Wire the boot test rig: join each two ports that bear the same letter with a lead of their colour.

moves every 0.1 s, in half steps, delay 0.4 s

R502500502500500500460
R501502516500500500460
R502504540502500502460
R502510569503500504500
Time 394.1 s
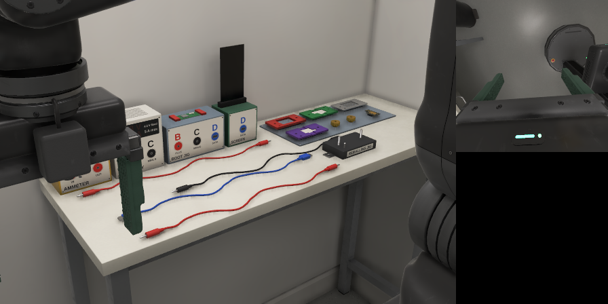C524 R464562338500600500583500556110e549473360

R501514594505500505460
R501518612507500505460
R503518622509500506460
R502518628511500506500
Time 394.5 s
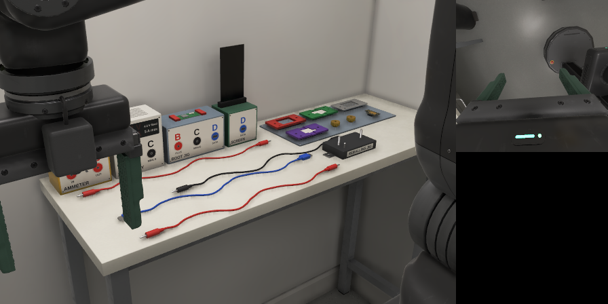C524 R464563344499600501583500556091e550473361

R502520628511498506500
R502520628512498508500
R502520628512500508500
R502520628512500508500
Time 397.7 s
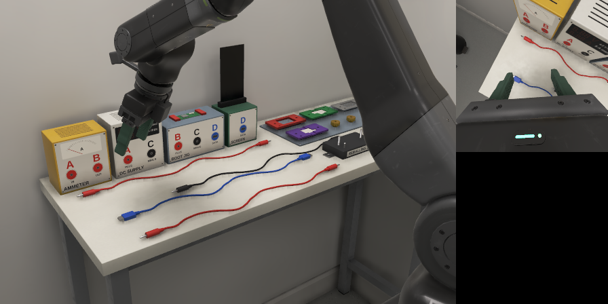C524 R449600478461591513531500595070e521491411

R460538506500444500500
R457540507500444500500
R457540507500450500500
R458538507500460500500
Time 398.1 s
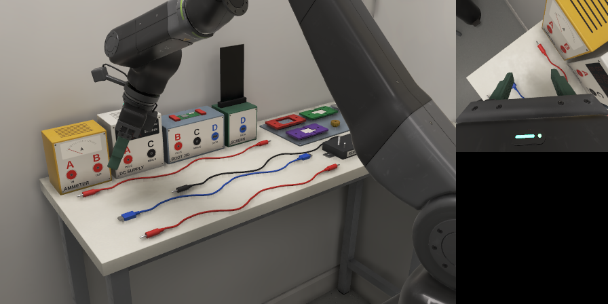C524 R440609480458591495488500599070e514501420

R472524502500474502500
R490508500500490502500
hold
hold
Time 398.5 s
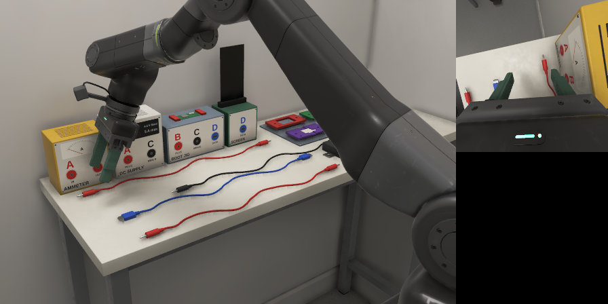C524 R430618481464591479450500587070e504517429

R502500500
hold
hold
hold
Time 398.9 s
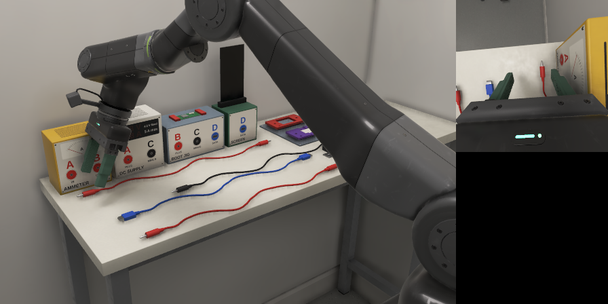C524 R427620482465591476444500583070e501523431

R504496499
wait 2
R502502500500500500496
R500514498
R497526496
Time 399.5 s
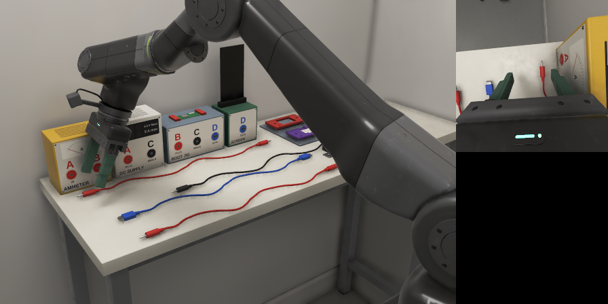C524 R427620482465591477444500583070e501523431

R497536496
R499538496
R502532498
R502522500
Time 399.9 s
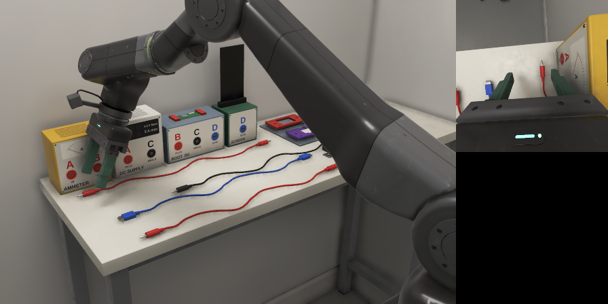C524 R427622482465591477444500583067e500524432

R502510500
hold
hold
R502498500500500500460
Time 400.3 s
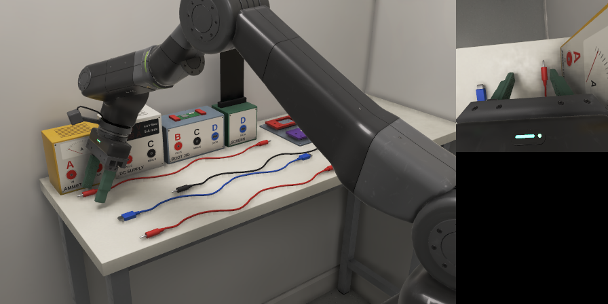C524 R427630481465591476444500583066e498528433

R502498500500500500460
R502498500500500500460
hold
R502498498500500500460
R502498498500500500461
hold
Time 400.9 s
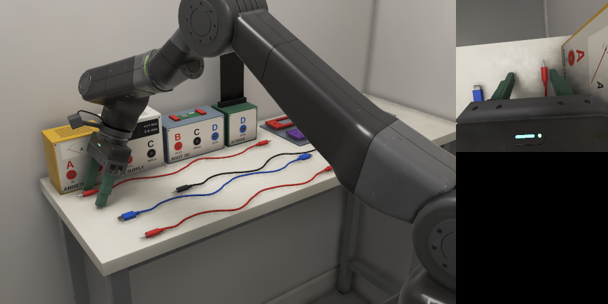C524 R427631481465591476444500583066e498529433

R502498500
hold
hold
hold
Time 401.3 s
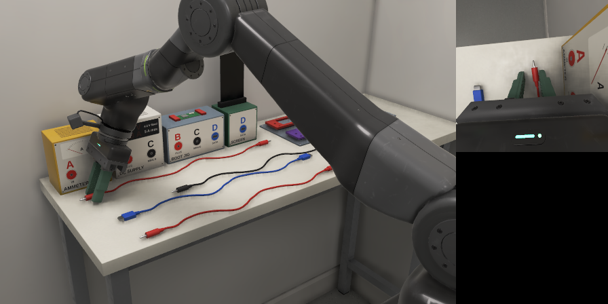C524 R427631481466591476444500583026e498529433

hold
R505484497500504502500
R507470494500510502500
R509464494500526500500
R509468492500540498500
R507470494500546500500
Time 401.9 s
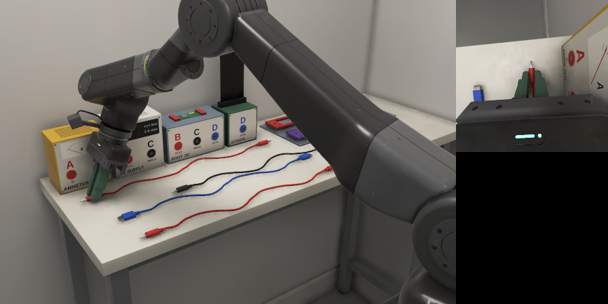C524 R427631481466591476444500583010e498529433

R507472496500548500500
R511474496500548500500
R513476495500548500500
R516480497500550500500
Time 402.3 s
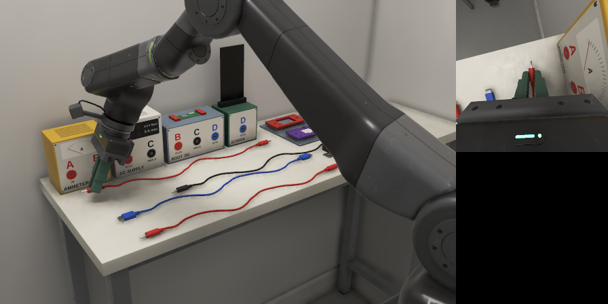C524 R428625480462591483461500592010e501520429

R518486498500550500500
R520492500500550500500
R523500501500550500500
R522504506500550500500
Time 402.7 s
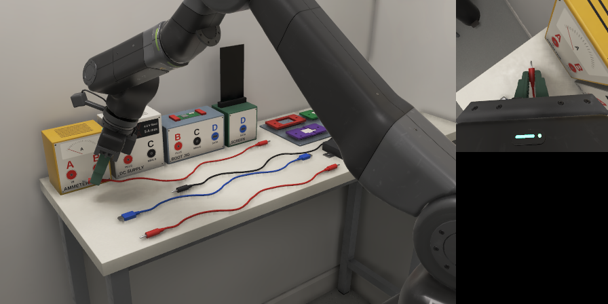C524 R430619479458591498497500600010e504511423

R519508510500550500500
R511510516500550500500
R504510520500550500500
R499510523500548500500
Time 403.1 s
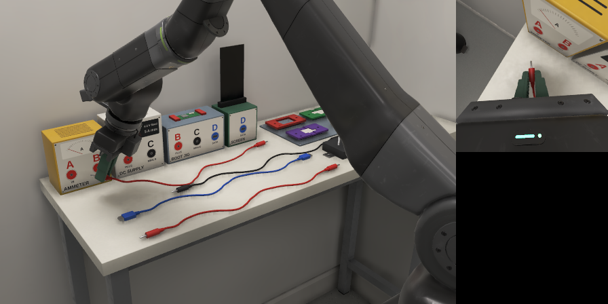C524 R434618479461591514535500594010e506506417

R491508524500542500500
R487506525500528502500
R486504523500514502500
R493500514
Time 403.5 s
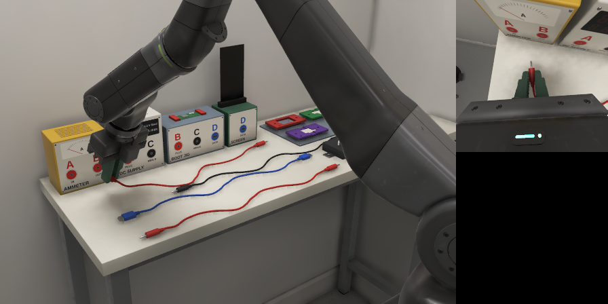C524 R436620483469591528567500574010e503507416

hold
R502496500
hold
hold
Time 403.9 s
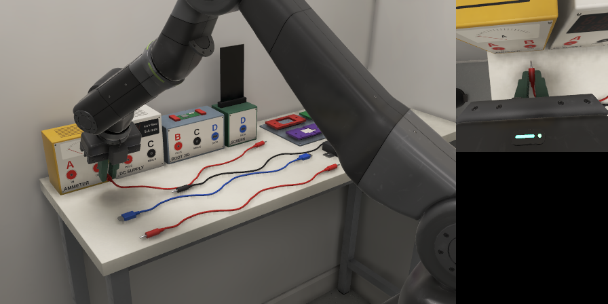C524 R433622488476591534582500557010e499512417

hold
hold
R504496499
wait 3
R500498502
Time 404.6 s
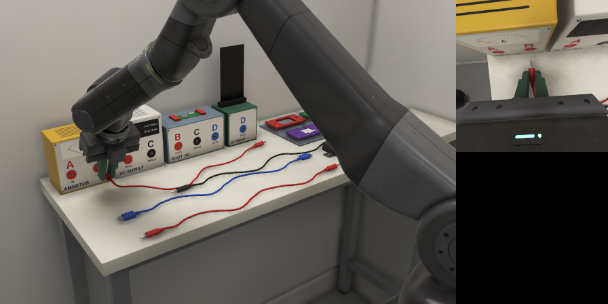C524 R433622489476591534582501557010e499513417

R497498505
R495500507
R495500507
R495498507
R497498507
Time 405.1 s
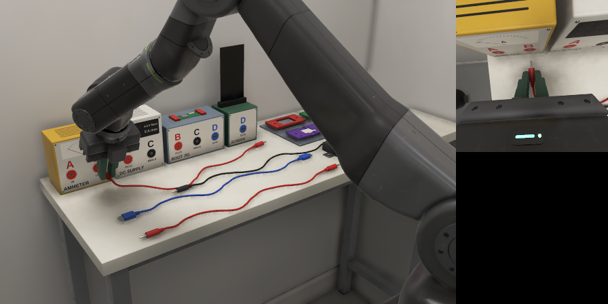C524 R433622489476591534582501557010e499513417

R498500509
R496498509
R496496509
R497498507
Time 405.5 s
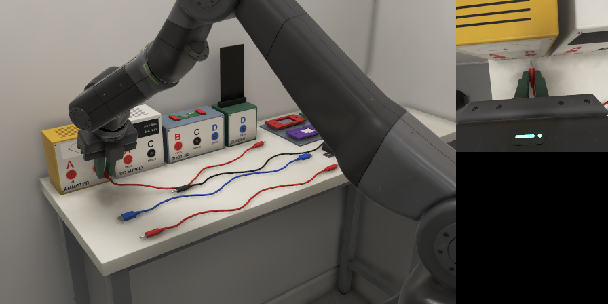C524 R431622491476591534582501557010e498514418

R497498507
R498498509
R496498509
R494498509
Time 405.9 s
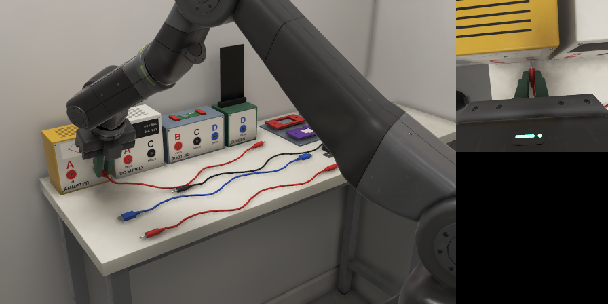C524 R430622493476591534582501557010e498516419

R492498512
R492498512
R493498514
R489498517
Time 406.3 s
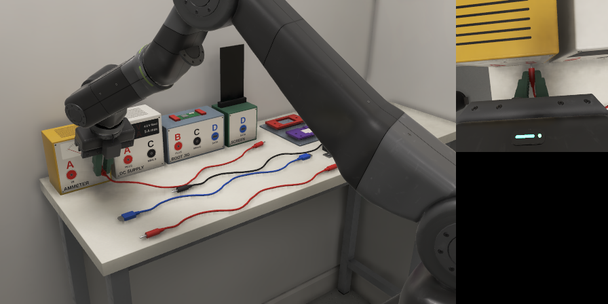C524 R429622494476591533582501557010e497517420

R488498519
R486500521
hold
R489498517
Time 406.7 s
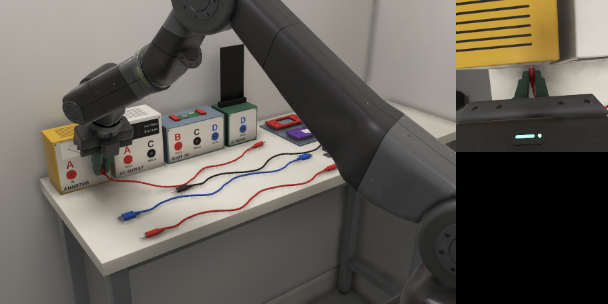C524 R428622495477592533582500557010e496519421

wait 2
R495498507
R502500498
R504498497
R504498497
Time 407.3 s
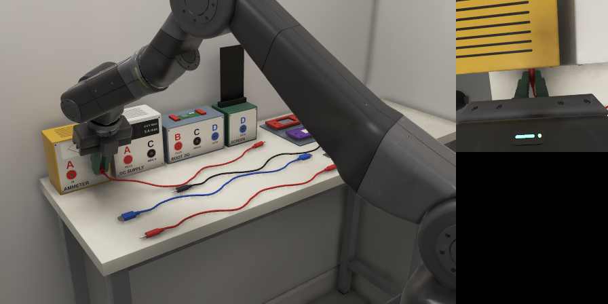C524 R428622496477592532582500557010e496520422

hold
hold
R502498500500500500511
hold
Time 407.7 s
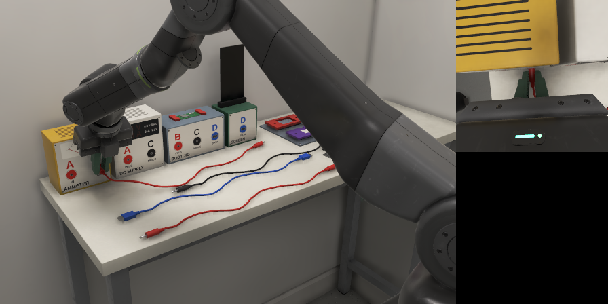C524 R428622496476591534582501557010e496518421

hold
R504498497
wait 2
R507490493
R517478476502500500500
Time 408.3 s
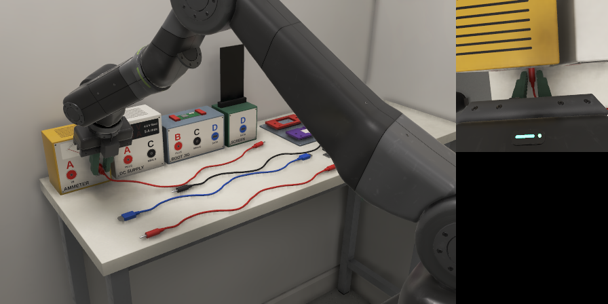C524 R428622496476591534582501557021e496518421

R527468464502494500500
R533464461500480500500
R539464463500466500500
R546466466500454500500
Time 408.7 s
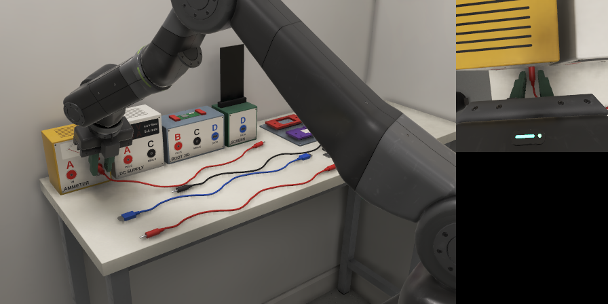C524 R428622495476591534582501557021e497517420

R554470473500446498500
R556476482500442500500
R556486495500442500500
R556492505500442500500
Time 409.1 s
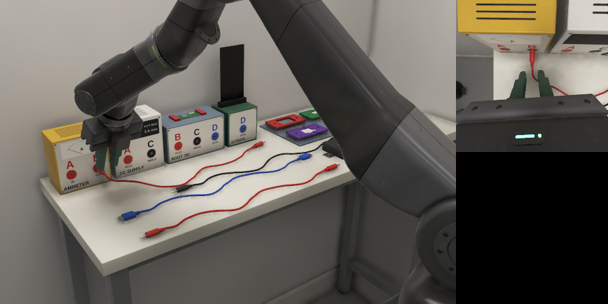C524 R435615487471591531573500568021e504506416

R555498509500442498500
R554502513500442498500
R552508516500442500500
R552512516500444500500
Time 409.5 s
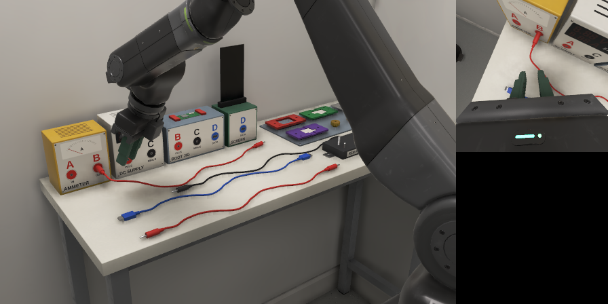C524 R447610483461591517538499592021e515498417

R554518515500444500500
R556526515500442500500
R554532515500446500500
R548534515500456500500
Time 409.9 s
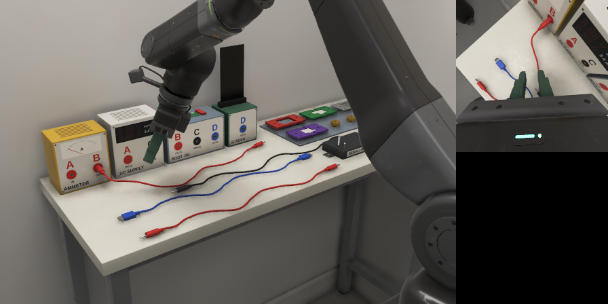C524 R459610486458591498495500600021e522499425

R535526509500470500500
R517512503
hold
hold
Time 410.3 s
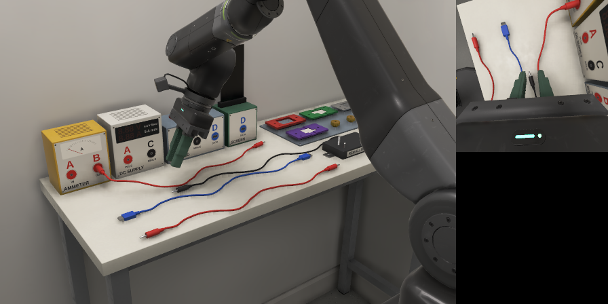C524 R470616490462591481454500589021e524505435

R500498498
hold
hold
R500498498
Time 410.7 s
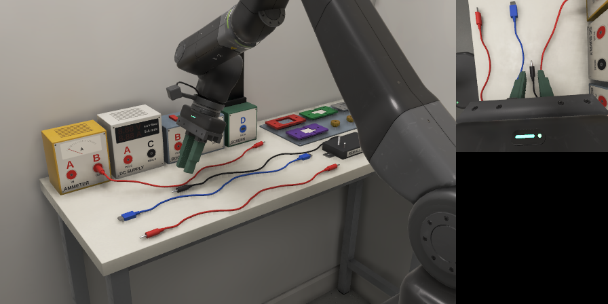C524 R475620491465591476443500582021e525508439

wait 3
R497512496
R497528495
R497536495500498500500
R497536496
R500530498
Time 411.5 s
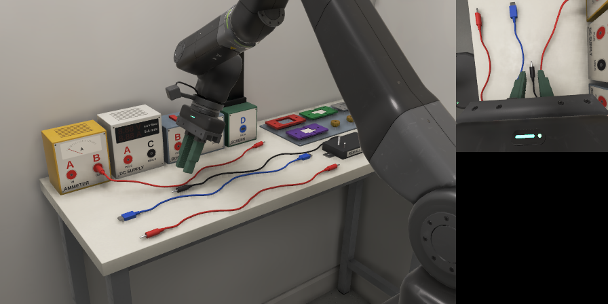C524 R475620491465591476443500582021e524508438

R502522498
R502510498
hold
hold
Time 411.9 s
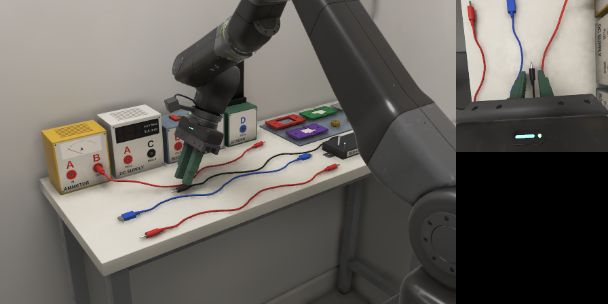C524 R474627491466591475442500581021e522512441

R500500498500500500478
hold
R502498500
hold
hold
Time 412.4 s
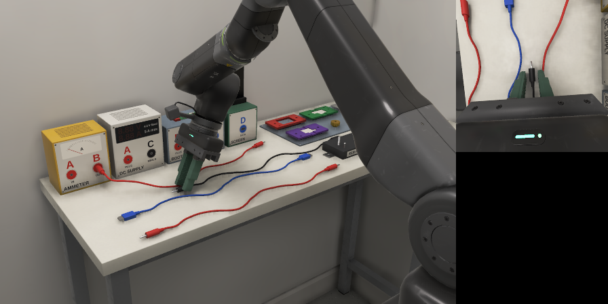C524 R474630491465591476442500582021e521513442

hold
hold
hold
R500482498500504500500
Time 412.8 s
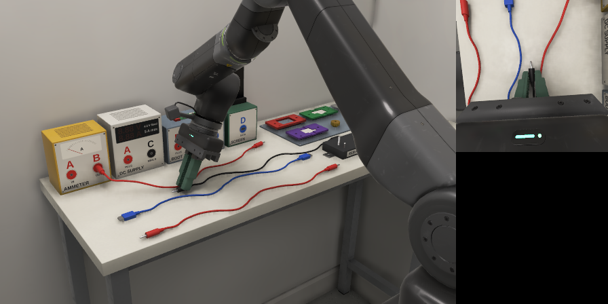C524 R474630491466591476442500582010e521513442

R500466498500512500500
R497458496500526500500
R493460495500540500500
R487464495500546500500
R482470493500550500500
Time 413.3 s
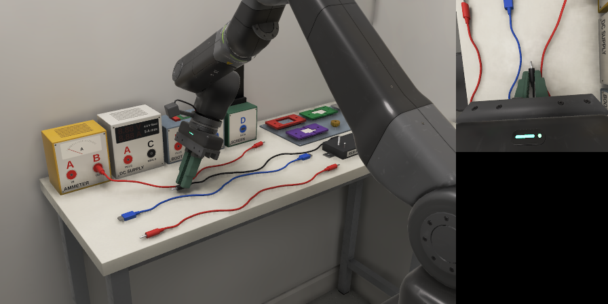C524 R473628491465591476444500583010e522513441

R478476492500550500500
R476480491500550500500
R474484491502550500500
R474486491502550500500
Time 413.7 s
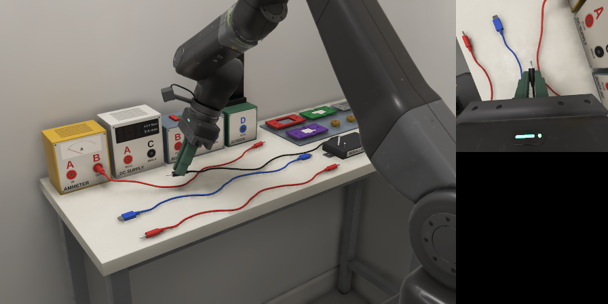C524 R471620490460591488472500596010e524505435

R474490491500550500500
R472494492500550500500
R471496490500552500500
R471496490500552500500
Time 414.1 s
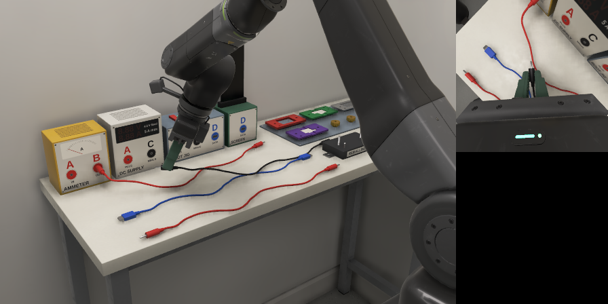C524 R466616488458591505511500599010e524499427

R468496492500550502500
R469498496500550502500
R483502508500550500500
R503506524500544500500
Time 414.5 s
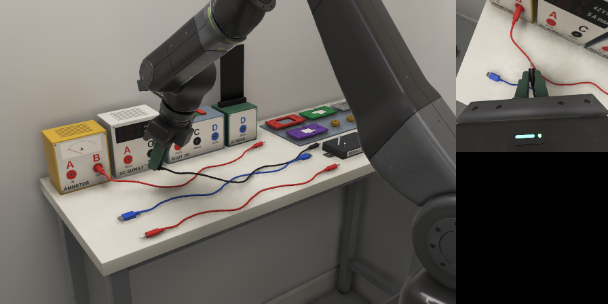C524 R459615486464591520548500588010e519497420

R531514543500528502500
R553518558500514502500
R544518566
R522518567
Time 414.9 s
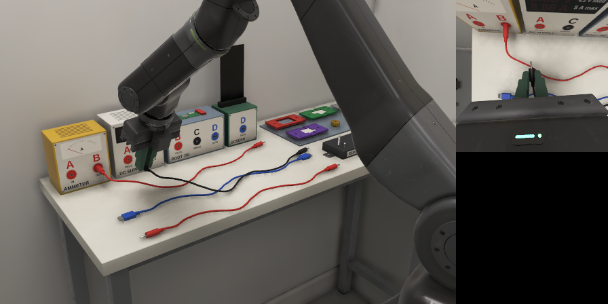C524 R454615487474591532576499564010e513499416

R501514555
R489508537
R489502517502500500500
hold
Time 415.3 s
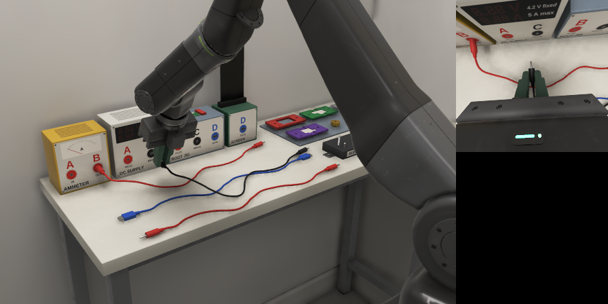C524 R462620501476591534582500557010e514503423

hold
hold
hold
hold
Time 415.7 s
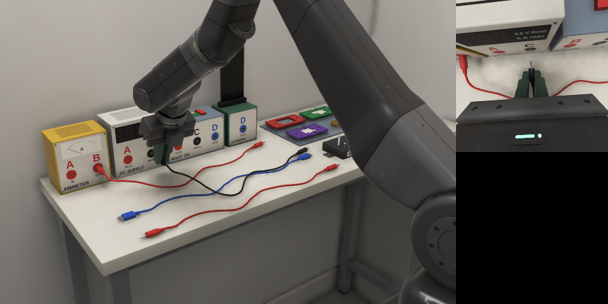C524 R460622508476591535582500557010e512508428

R502498500
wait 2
R500498502
R499496506
R498498509
R498498509
R498498509
R497498507
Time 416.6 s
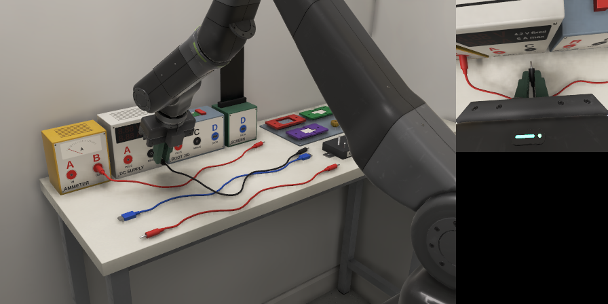C524 R460621508476591535582500557010e512508428

R495498507
R495498507
R495498507
R495498507
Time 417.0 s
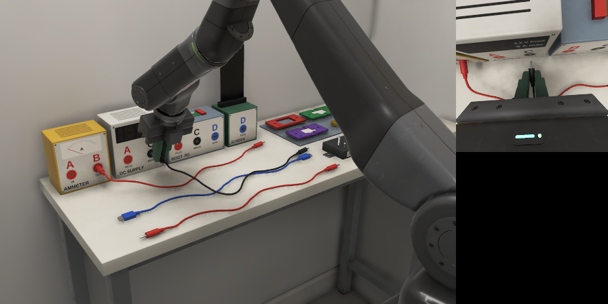C524 R459621510476591535582500557010e512509429

R495498507
R495498507
R496498509
R496498509
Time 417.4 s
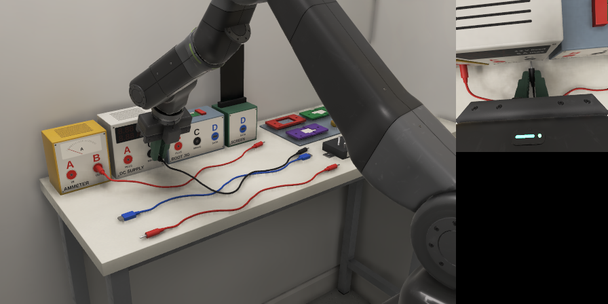C524 R458621512476591535582499557010e511511430

R496498511
R494498511
R495498513
R493498514
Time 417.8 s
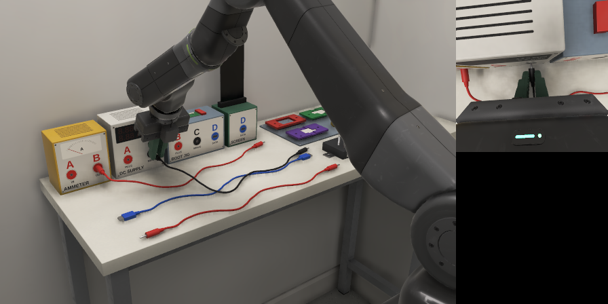C524 R457621513477591535582500557010e510512431

R491498516
R491498516
R491496516
hold
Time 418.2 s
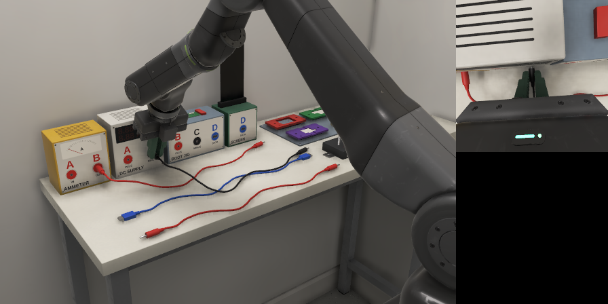C524 R456621514477591534582500557010e510514432

hold
R497496507
R504498499
R505498497
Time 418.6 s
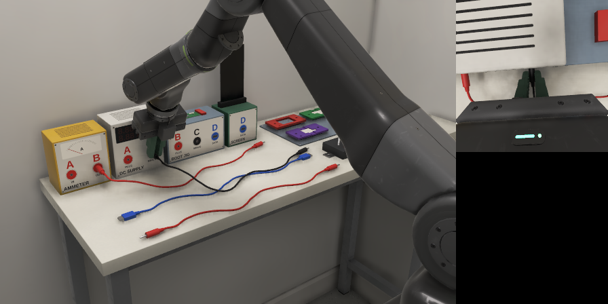C524 R455621515478592533582500557010e509515433

hold
hold
R504498499500500500512
hold
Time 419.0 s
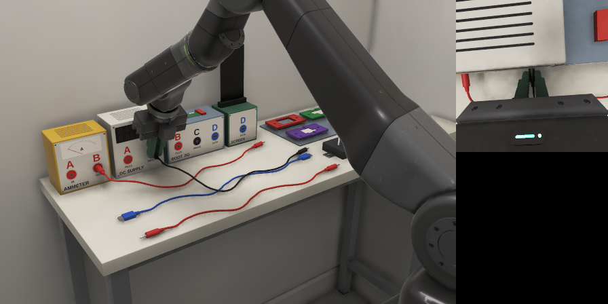C524 R455621515476591535582500557010e510514432

hold
hold
R506488491
R516470478
R537452474500508500500
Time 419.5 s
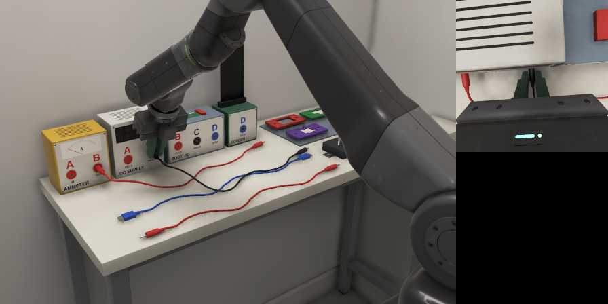C524 R455622515476591535582500557022e510513432

R565444478500522500500
R591452495500538500516
R607470523500550500500
R609486543500556500500
